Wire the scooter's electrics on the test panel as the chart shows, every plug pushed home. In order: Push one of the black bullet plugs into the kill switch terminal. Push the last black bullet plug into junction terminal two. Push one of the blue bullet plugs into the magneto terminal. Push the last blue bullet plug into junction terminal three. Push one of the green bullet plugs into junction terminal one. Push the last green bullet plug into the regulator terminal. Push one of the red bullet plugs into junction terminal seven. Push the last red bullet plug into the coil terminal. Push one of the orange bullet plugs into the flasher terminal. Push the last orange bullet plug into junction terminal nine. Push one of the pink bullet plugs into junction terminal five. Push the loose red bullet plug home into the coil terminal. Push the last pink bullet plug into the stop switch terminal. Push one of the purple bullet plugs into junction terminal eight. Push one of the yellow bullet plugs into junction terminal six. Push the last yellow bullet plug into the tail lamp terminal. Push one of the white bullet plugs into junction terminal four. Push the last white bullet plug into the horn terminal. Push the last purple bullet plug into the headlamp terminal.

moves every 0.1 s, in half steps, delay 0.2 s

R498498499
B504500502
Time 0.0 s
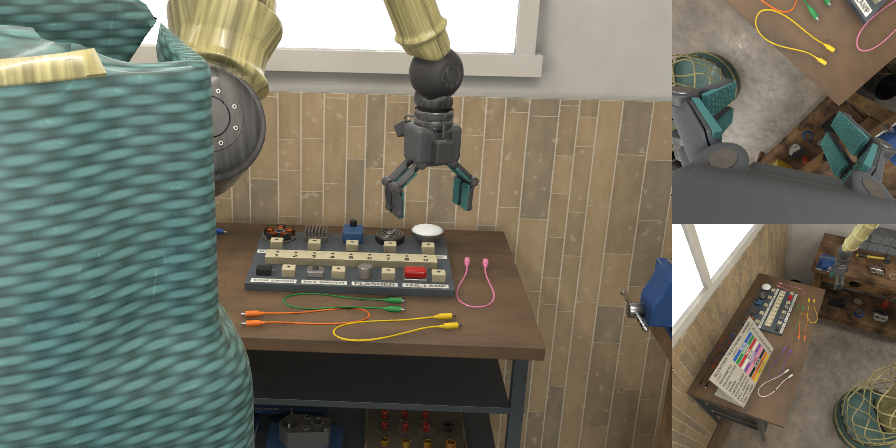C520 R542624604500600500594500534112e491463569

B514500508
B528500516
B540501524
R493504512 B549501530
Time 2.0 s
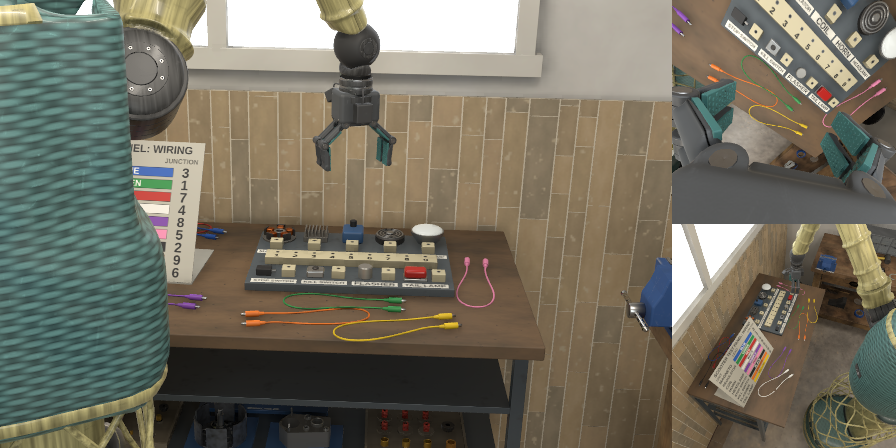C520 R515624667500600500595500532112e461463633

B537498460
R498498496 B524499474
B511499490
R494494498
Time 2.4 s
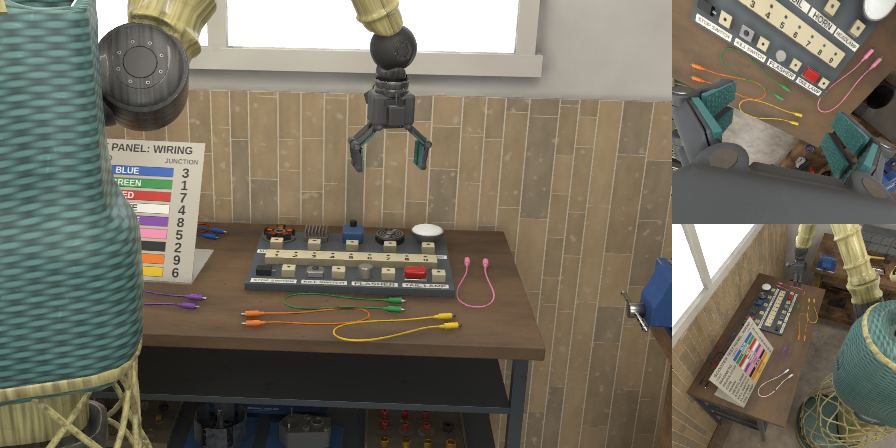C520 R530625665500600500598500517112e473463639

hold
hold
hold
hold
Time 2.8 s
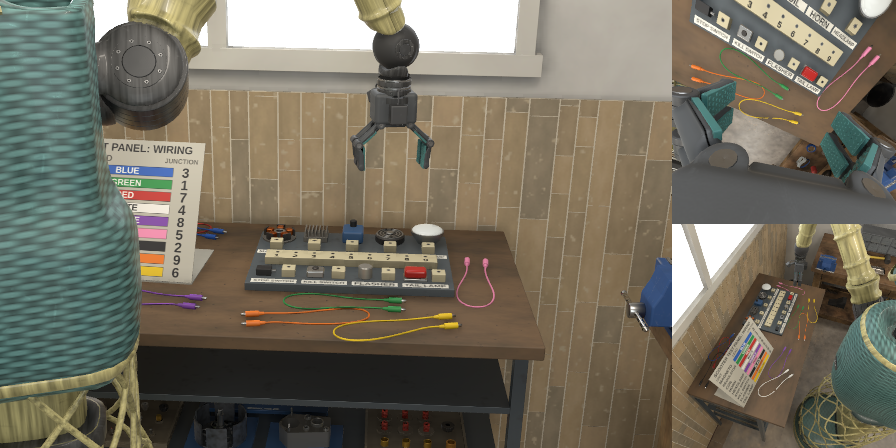C520 R530624665500600500599500517112e474463641

hold
R497498497
hold
hold
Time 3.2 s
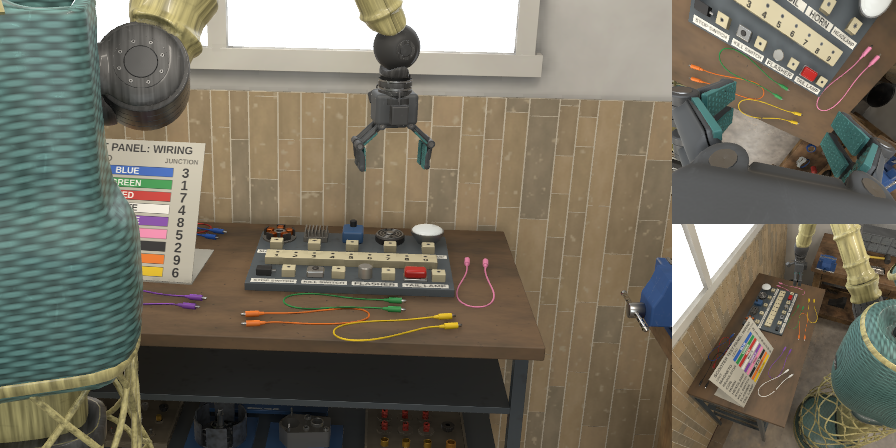C520 R530624666500600500599500517112e474463641

R483504517495500493460 B500500500
R465508536490500487460
R441510561490498478460
R423512574490498471460
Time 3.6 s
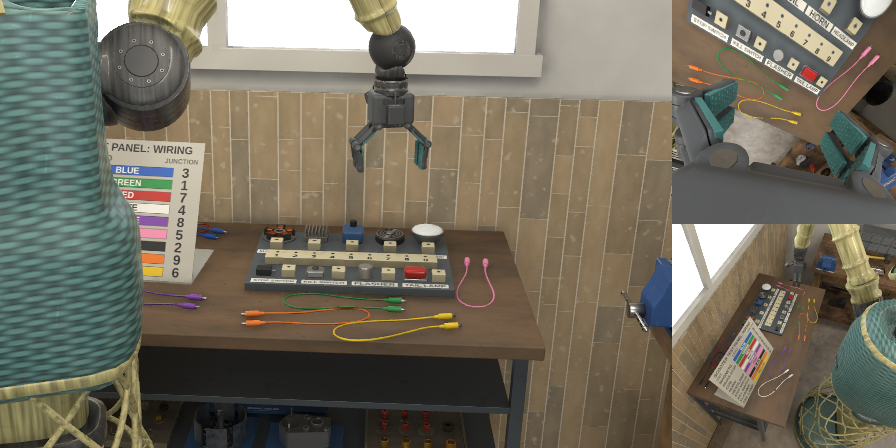C520 R529625668503600498599497517102e470464643

R416516576500496469461
R416518576510494472500
R423518574521492478500
R426520576528488485500
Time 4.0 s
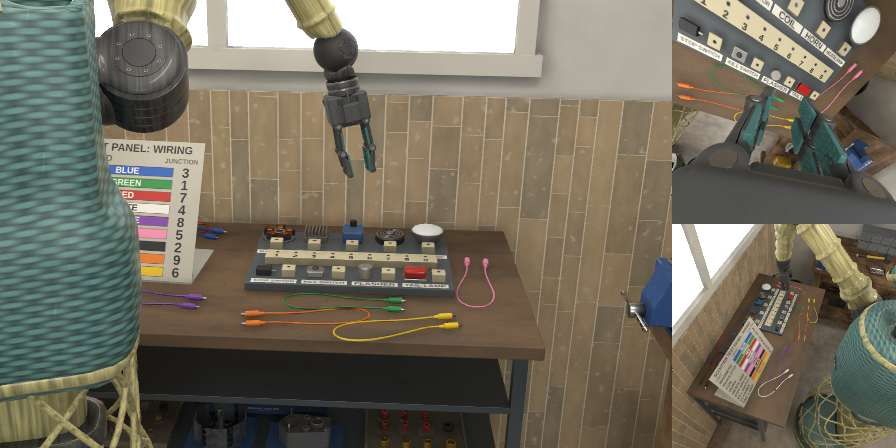C520 R512628684524597494595477519032e439472661

R425518581532486496500
R421516582535486505500
R422516581532486514500
R426516582529484524500
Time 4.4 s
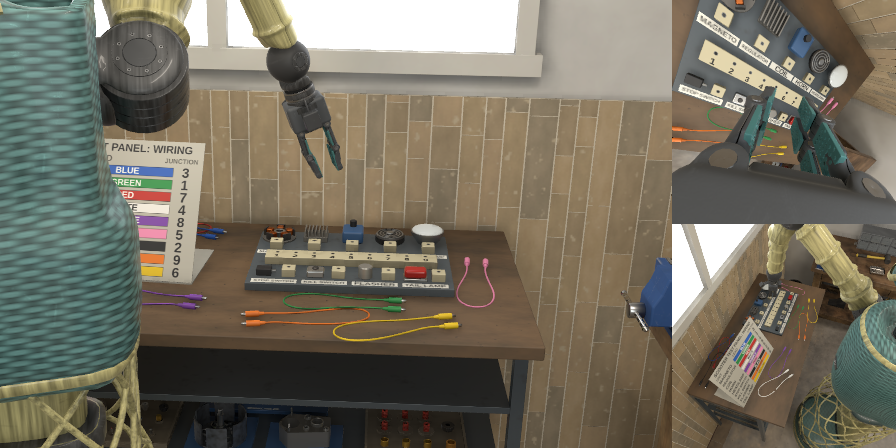C520 R496633701532593516591465521032e430473661

R428516586523484532500
R427516587515484536500
R424516588505486535500
R425514586497488534500
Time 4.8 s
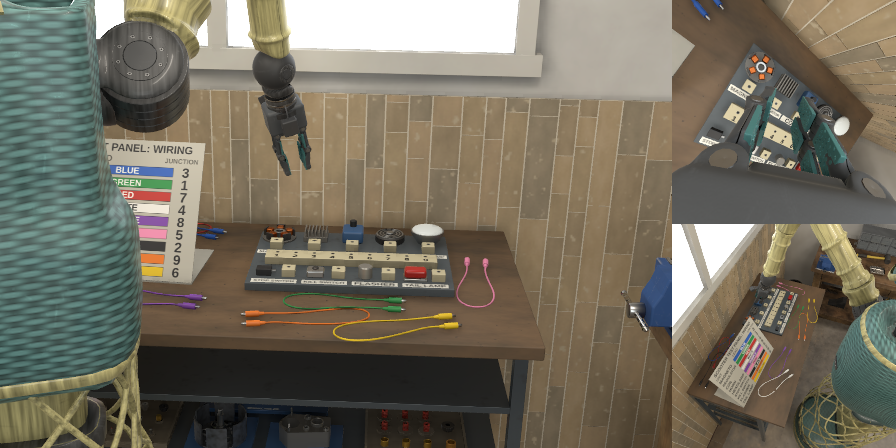C520 R479637720513593535594477526032e458471656

R441508568494490526500
R463504544494494516500
R484500523498496509500
hold
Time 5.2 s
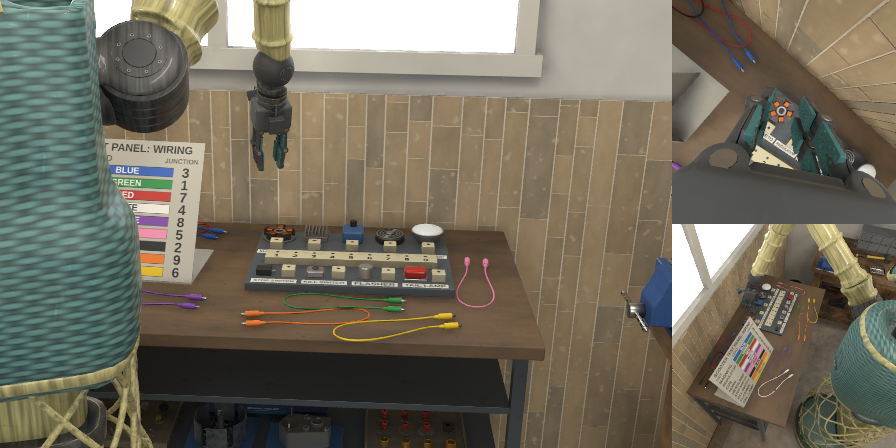C520 R465641736491594532594497533032e469479661

hold
hold
R477504502498510509500
R454508506493520518500
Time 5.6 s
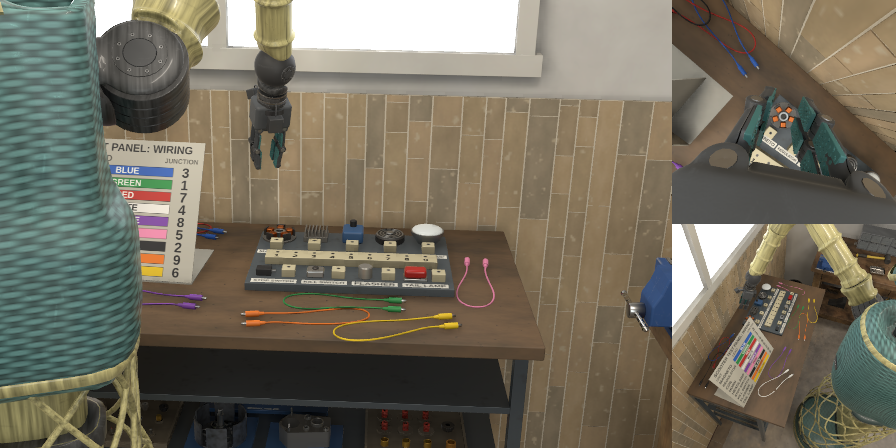C520 R464641738489594532594500534032e469481662

R430512509488528527500
R412514512486536532500
R405516514483540536500
R405514520481540539500e487530528
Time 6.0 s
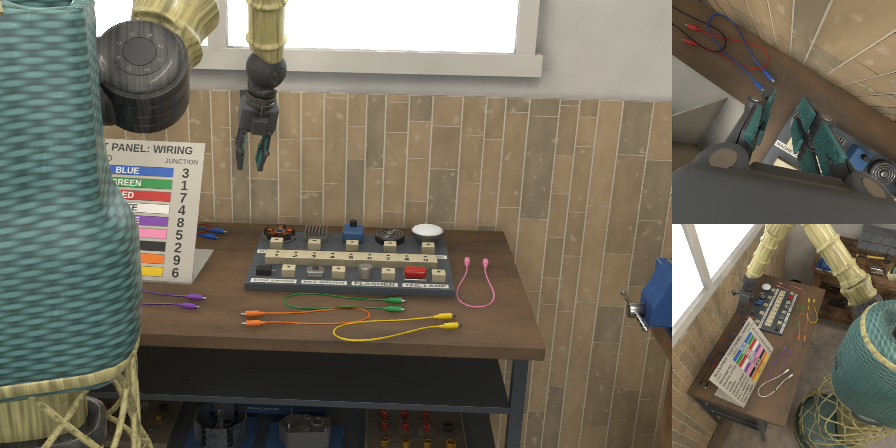C520 R453643739479594529597516518032e468483664

R407512530479540537500e473534532
R408510538476540535500e465536536
R403512531473538535500e465538536
R400518520473538535500e470542535
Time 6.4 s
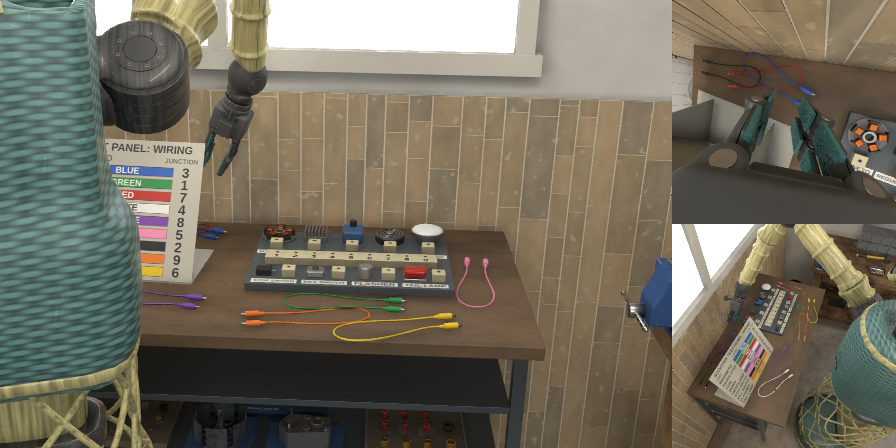C520 R433646745463590524590541484032e464489671

R397524511472536534500
R400526505469536534500
R399528502467536533500
R400530495466534531500e483554530
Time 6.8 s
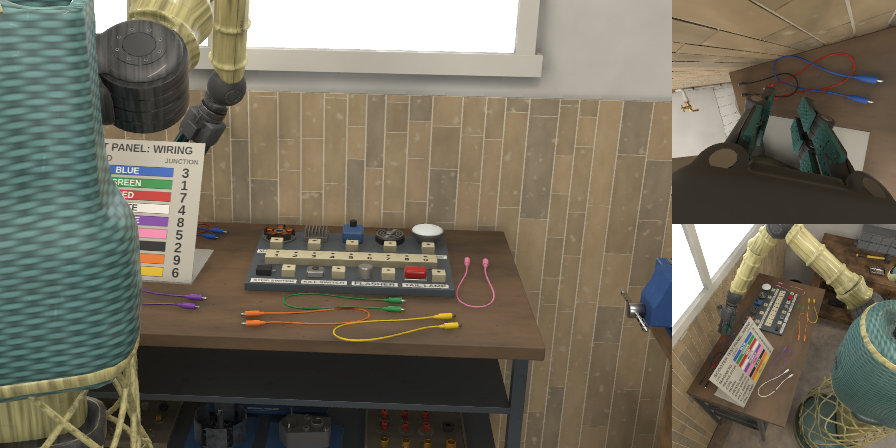C520 R411651749447583518568554451032e455498678

R398528488465532533500e481552529
R399524483463532532500
R397520492462530530500
R397520502460528529500
